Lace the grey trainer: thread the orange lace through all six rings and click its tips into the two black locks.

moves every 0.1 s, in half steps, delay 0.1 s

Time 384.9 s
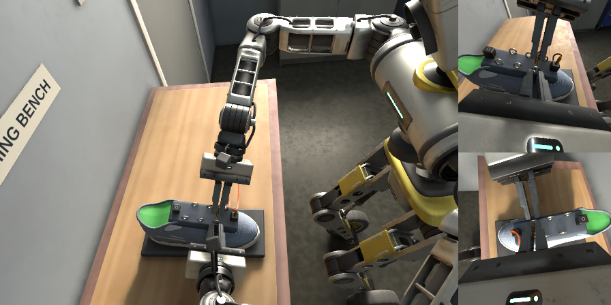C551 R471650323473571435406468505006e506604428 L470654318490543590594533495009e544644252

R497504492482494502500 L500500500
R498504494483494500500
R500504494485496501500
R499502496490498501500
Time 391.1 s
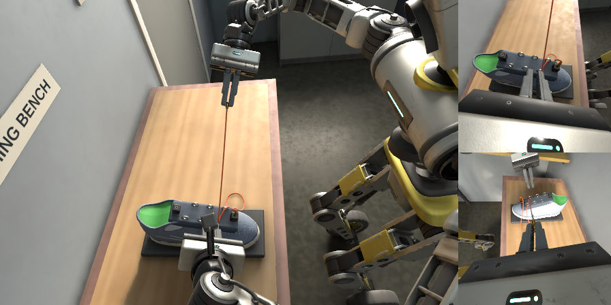C551 R481616376476558422406467505006e537603475 L469644314484560579595532495009e542635249

R479604458492498501500 L500498523
R477602446492498501500 L499498522504500501500
R477586438492498501500 L500498519504502501500
R475566433492498501500 L501498515504502499500
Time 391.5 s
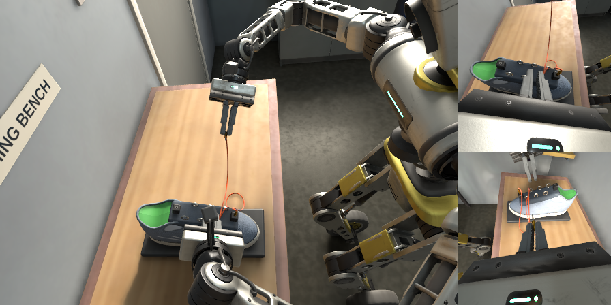C551 R477638369478552418405468505006e533613471 L469644320484556581594533495009e541636250

R473548427494498500500 L499498509
R472534425494498500500e453522444 L499500504502500499500
R473528422494498500500e457520441
R475524426494498502500e460520438
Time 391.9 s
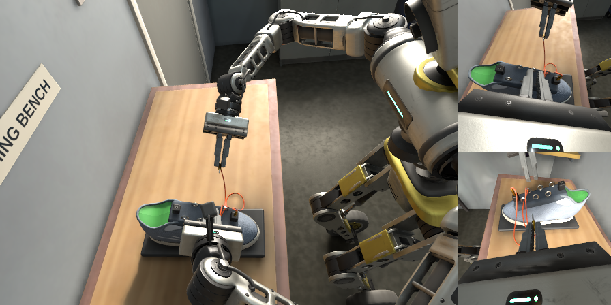C551 R471649353480548414405468504006e523620460 L469643322486555583595532495009e540637251

R478520436494498502500
R483516451
R489510468496500499500
R494506483
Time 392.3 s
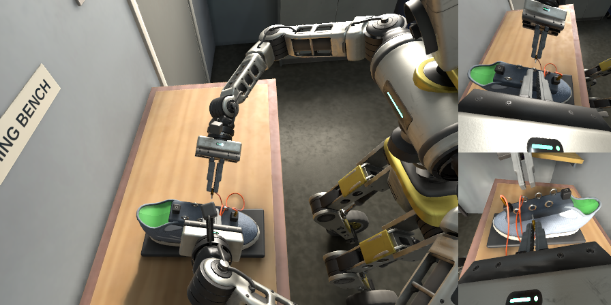C551 R466654339481544412406467504006e516624448 L469643322486554583595532495009e540637251

hold
hold
hold
hold
R499500498 L498506507
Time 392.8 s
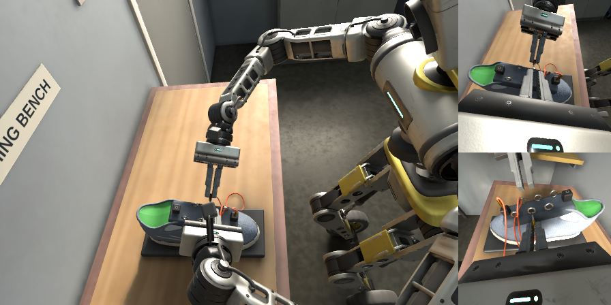C551 R466655337481543412405468505006e515626446 L469643322486554583595532495009e540637251

R498498494503498501500 L496514512
R499498490 L493522517
R502496487 L494524519
R504496486 L496520518
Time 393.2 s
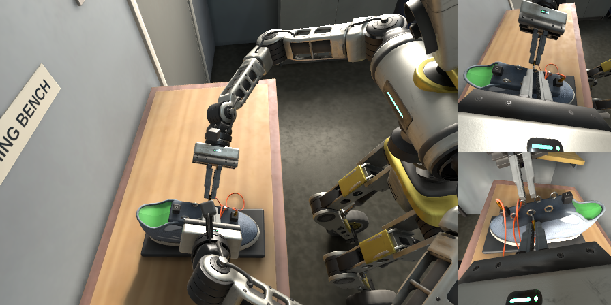C551 R465654336481544412406467504006e514625445 L468646324485554583595532495009e539638253

R501496485 L496514514
R499496485 L496510508
R501494485 L498508505
R501496489
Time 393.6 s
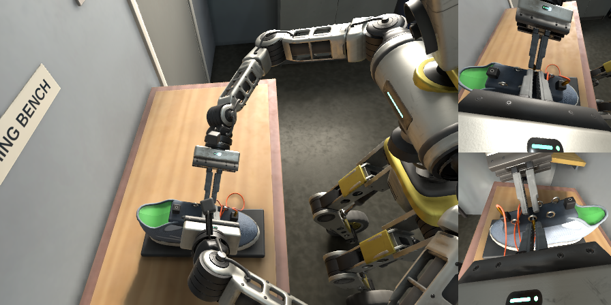C551 R466654333482544412406467503006e513624443 L467649327486554583595532495009e539639254

R502494489
R500500494
hold
hold
hold
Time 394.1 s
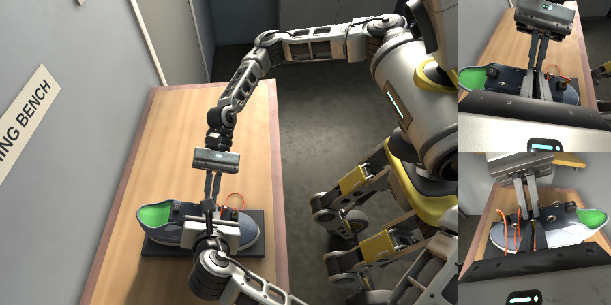C551 R466653331481544412406467504006e512623441 L467650328486554583595532495009e538640255

L500500500500500500491
hold
hold
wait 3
R500500500500500500510
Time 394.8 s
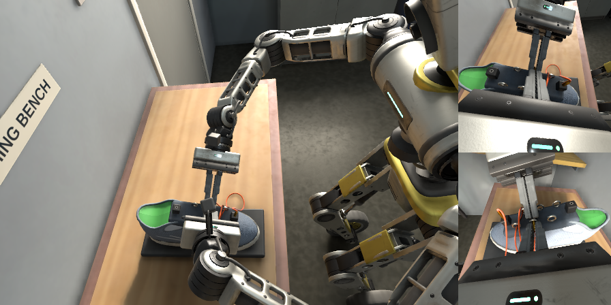C551 R466653331482544412406467503006e512624441 L467650328485554583595532496002e538640255

R500500500500500500507
hold
hold
R502496499 L499498496
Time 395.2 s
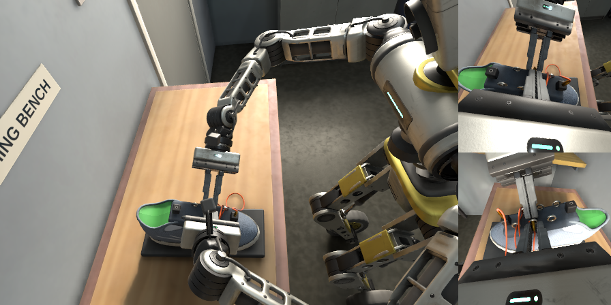C551 R466653331482544412406467503012e512624442 L467650328486554583595532495002e538640255

R504488499 L500496487
R507478502 L502494480
R510470503 L502492476
R510470499498500501500 L500492475
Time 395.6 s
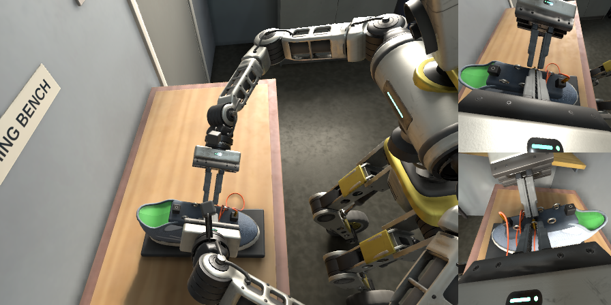C551 R467651331482544412406467503013e512622442 L467649326486554583595532495002e539639254

R508472493496498501500 L498492475504502501500
R503478484494498500500 L499492479511504501500
R499486471489498499500 L498492482517506500500
R494496464487498500500 L497494486523508499500
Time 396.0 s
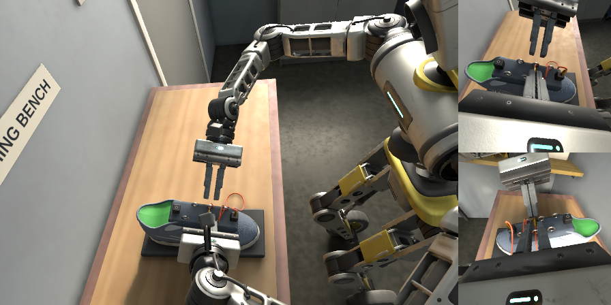C551 R468645330482542411406467504013e512620442 L467648321486552584594533495002e540639252

R494498464487496500500 L496496489529510499500
R494502470489498499500 L497496491527510499500
R495506479 L499494490523506499500
R495508485498500501500 L500496494515504499500
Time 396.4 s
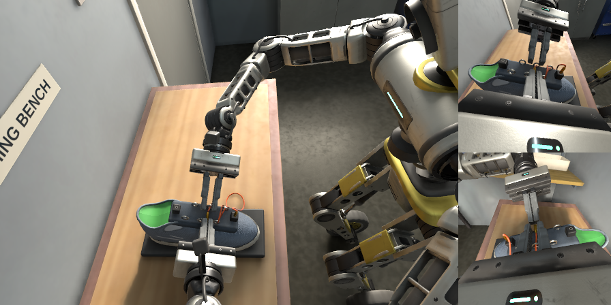C551 R467644323484534407406468504013e511626436 L466646318492536593594533495002e540642255

R497508491
R498508494
hold
hold
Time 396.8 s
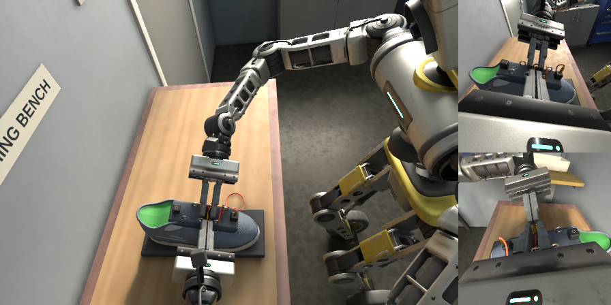C551 R466646320484533407406467505013e511628434 L466646316495528596594533496002e540643256

hold
R500500500500500500488
hold
hold
hold
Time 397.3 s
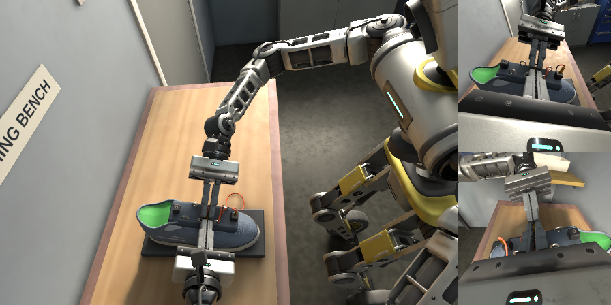C551 R466646320484533407406467505006e511628434 L466646317495528596594533496002e540643256

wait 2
L500500500500502500510
R499498503502500499500 L499500498500502500508
R496498508510504499500 L497502491497500499500
R495496516521508499500 L495504485496498499500
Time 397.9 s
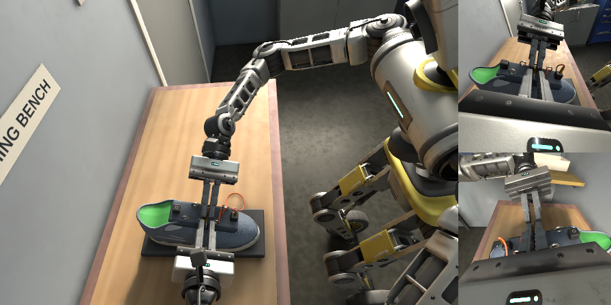C551 R466646320484533407405468505005e511627434 L466646316495528596594533495009e539643256

R494496521527508499500 L488510489487494500500
R493496523531510498500e489410498 L482514498481492500500
R491498524534512499500e494412494 L481514506481494500500
R493498522534512499500 L484514510484496501500
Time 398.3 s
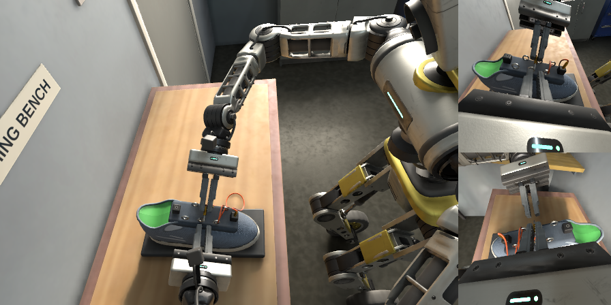C551 R465645324479550416405468505005e508612435 L464648315492536593595532496009e538641255

R495500510533510497500 L491510511
R496504501533510497500 L496510514
R497506492523508499500 L498508511
R496508489513506500500 L499506509
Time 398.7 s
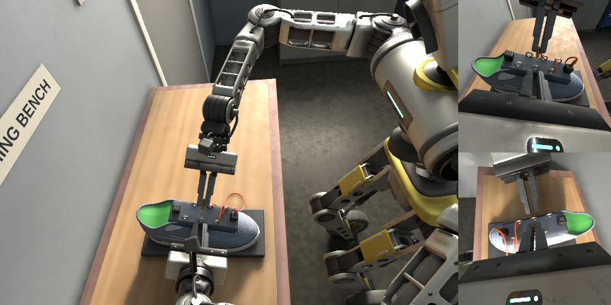C551 R464645327474569433405468504005e507598429 L461650317490543590594532495009e537640257

R495510487503502501500
R495510485494498500500
R498510488487494500500
R499506490484494501500 L500500500
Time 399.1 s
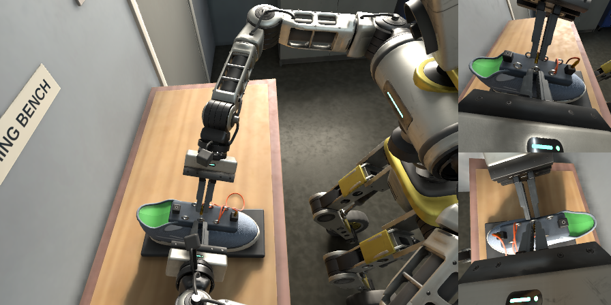C551 R463647324472571436406468505005e506598425 L461651318490543590594532495009e537640257

R497504492482494502500
R497504492483494500500
R498504494485496501500
R499502496490496501500
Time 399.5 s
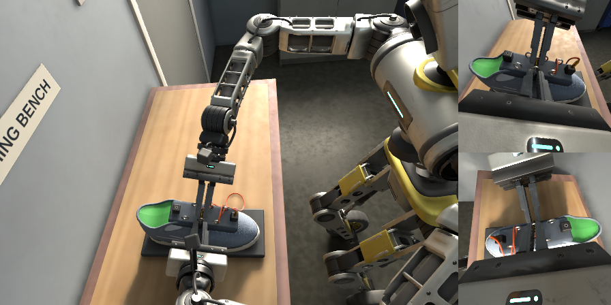C551 R462648322475563426405468505005e506605427 L461651318490543590594532495009e537641257

R499500498494498500500
hold
hold
hold
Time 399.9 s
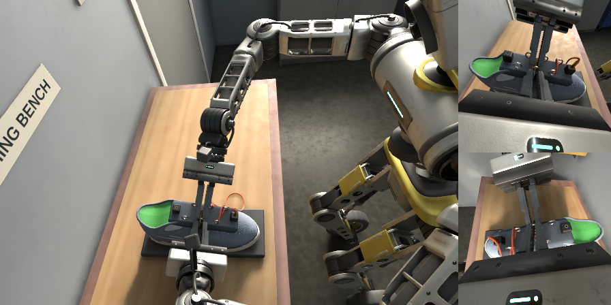C551 R462648321476558423405468505005e506608428 L461651318490543590594532495009e537641257

L500500500500498500491
hold
hold
R498500501
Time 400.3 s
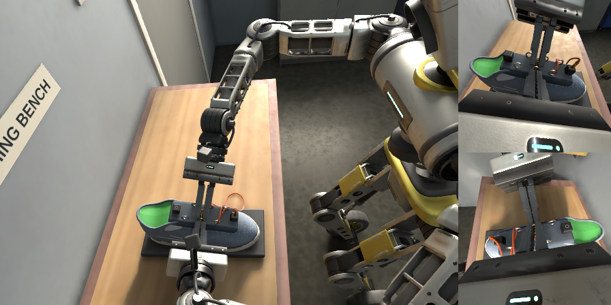C551 R462648321476559423405468505005e506608428 L461651318489543590594533496002e537641257

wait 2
R498500501501500502510
R498500501501500502507
hold
L499500498
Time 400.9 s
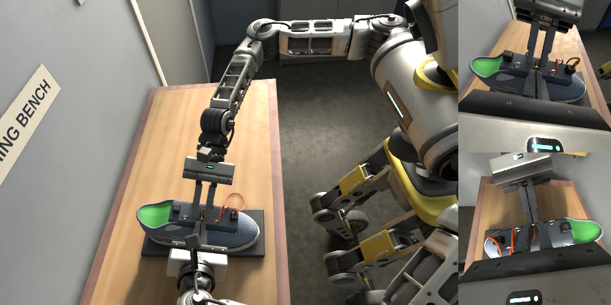C551 R462648321476559423406467505012e506608429 L461651318489543590595532496002e537641257

R504496499 L497502492
R506486500 L497504484
R507480502 L497504478
R506476498502500499500 L495504474498500501500
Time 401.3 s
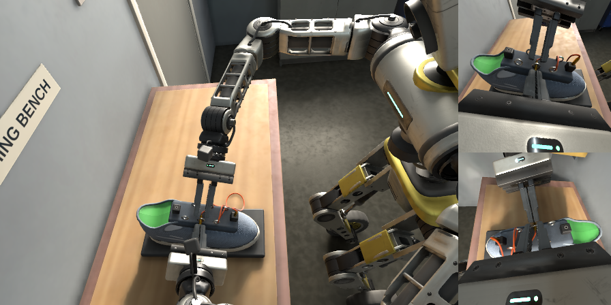C551 R463647321476559423406467505012e507607429 L461652316489543590594532496002e537641257

R501482489506502498500 L493498475492498501500
R492492477510504499500 L492492477485496501500
R488502470511504501500 L494486481479494501500
R486508471513504500500 L495484480473490501500
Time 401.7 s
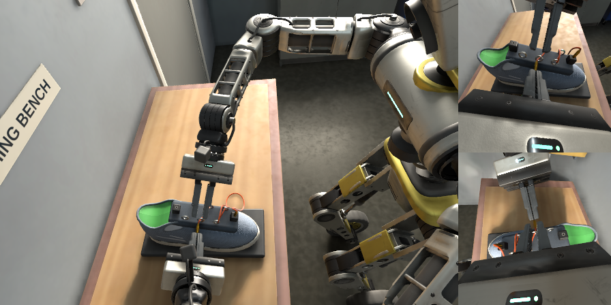C551 R462644318475563426406468505012e506603425 L459651311487549586594533495002e537638255

R487510475510504499500 L497484484471488501500
R490510478 L497486486473490501500
R492512484 L499492492481494500500
R494510489
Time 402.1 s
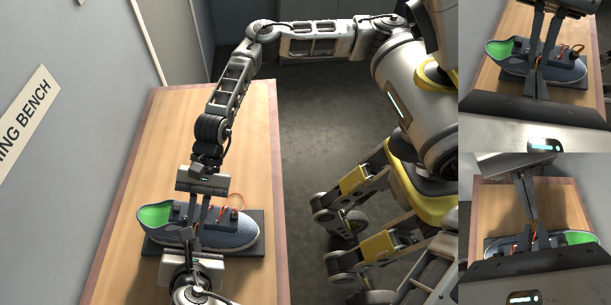C551 R460646313474567430405468505012e505602417 L459647307481565573594533496002e537632252

R497506492 L499500498
hold
hold
hold
hold
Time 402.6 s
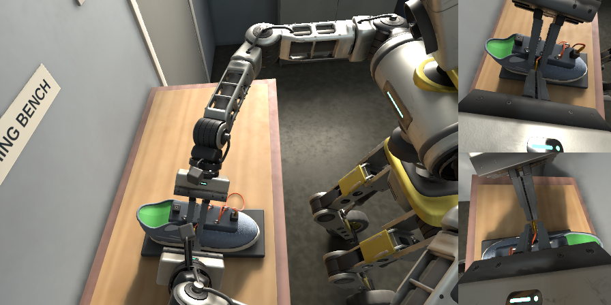C551 R459647312474567430405468505012e505603415 L459647307481567572595532495002e537631252

R500500500500500500488
hold
hold
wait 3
L500500500500500500510
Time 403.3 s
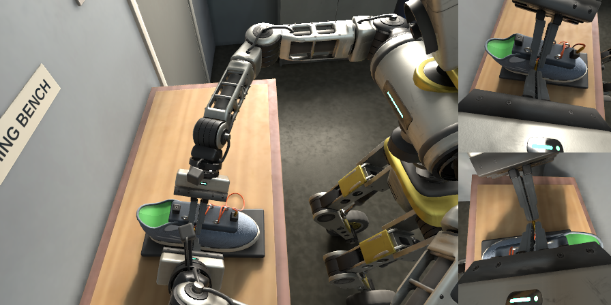C551 R459647312474567430405468505005e505603415 L458647307481566572594532495002e537631252

L502500499500500500508
hold
hold
R504490505 L501496497
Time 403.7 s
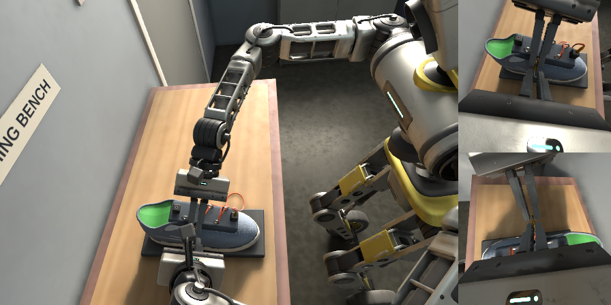C551 R459647312474567430405468505005e505603415 L459647307481566572594532496009e537631251

R511474513 L502488489
R515456526 L505482484
R521446542 L505480484
R520446565498498501500e515466573 L504484492502502499500
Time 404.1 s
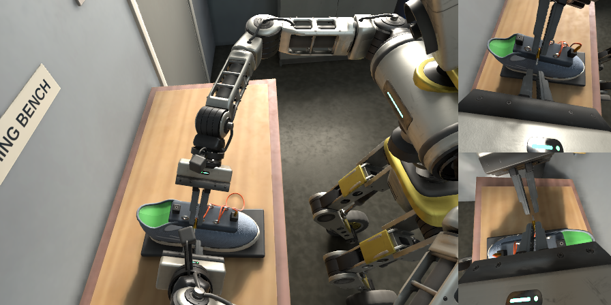C551 R461640316473567430406468505005e506600418 L459645304481566572594532496009e537630251

R520454590494496500500e523478598 L503488501
R518458608491496499500e533494614 L502492512504502501500
R519460616491496499500e539512614 L501494521506502500500
R517466612492496501500e548518608 L501498523
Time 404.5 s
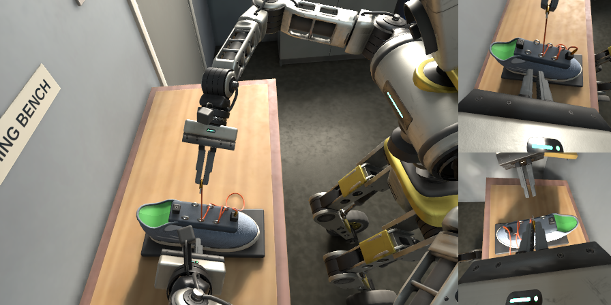C551 R465631333474563427406467505005e510595438 L460642305481565574594533495009e537630250

R513480601490496501500 L501498523504502501500
R509500575489496499500 L500498525506502500500
R503530541489496499500 L500498523506502500500
R492556503487496500500 L500498523506502500500
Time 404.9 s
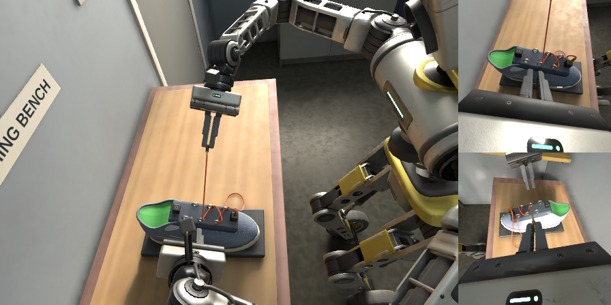C551 R469627355476557421406467505005e520600458 L460642311483562577594533495009e536631252

R483574468487494500500 L500498523
R474578450487496500500 L500498523504500499500
R468570443487496500500 L499498522506502498500
R465552447488496502500 L500498523506502500500
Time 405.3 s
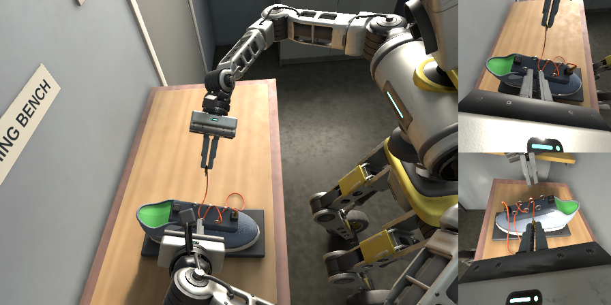C551 R464643348479549416405468504005e518612455 L460641316484559579595532495009e535632254

R467538452490498501500 L500498523506502500500
R475526464494500500500 L501498523506502500500
R483518476496500499500 L500498519
R490508489 L501498515503500501500
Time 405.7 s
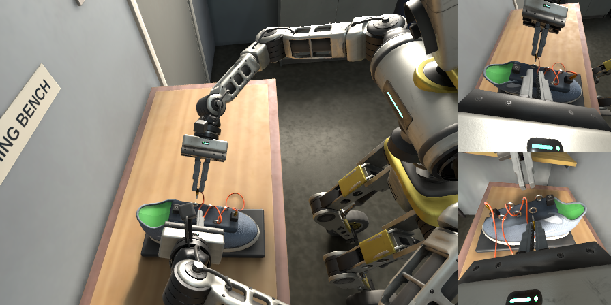C551 R458650339481544412405468505005e513622444 L460641321485555582595532495009e534633256

R497504497 L499498511
L500498506502502499500
hold
hold
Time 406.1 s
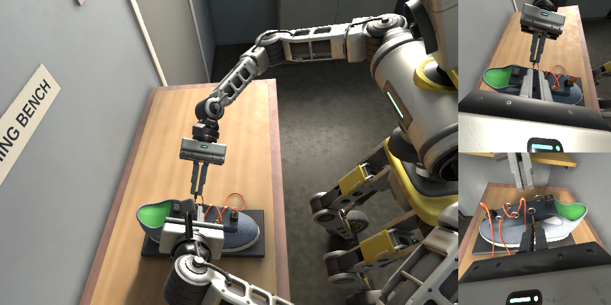C551 R457651338481543412405468505005e513624443 L460640323486554583594532495009e533634256

hold
R499498498 L498508505
R500496494 L496516512
R501496489 L495522516
R502496487 L493522517
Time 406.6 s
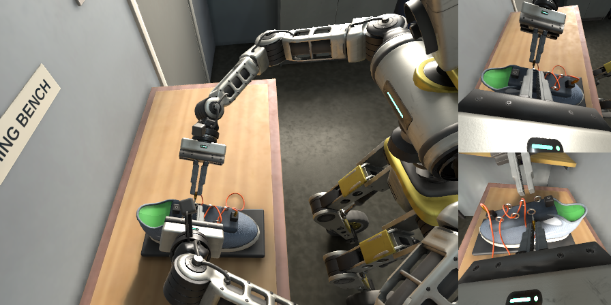C551 R457651337481543412405468505005e513624442 L460641324486554583594532495009e533634257

R502496487 L493520517
R501496485 L496516514
R499496485 L499510509
R500496487 L498506505
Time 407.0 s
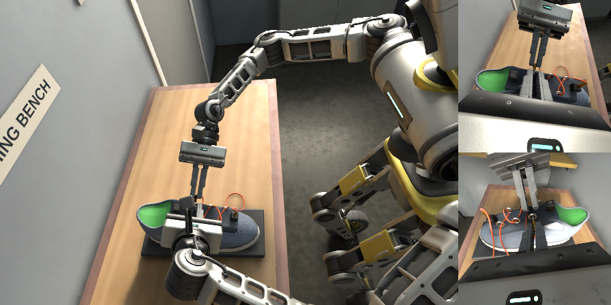C551 R458650335481543412405468505005e512623440 L459646327486554583594532495009e532636259

R501496489 L499504503
R501496491
hold
hold
